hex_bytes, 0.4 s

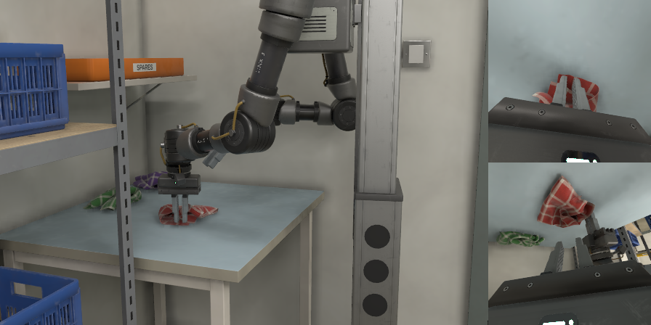R -105 303 1650, -61 72 -33, 49 2 -87, 24. L -182 435 1525, 0 100 3, -100 0 9, 12. Base. Camera 1236, 0 18 98, 100 1 0

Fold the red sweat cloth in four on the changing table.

800800800800800800C70800800800800800800A78800800800
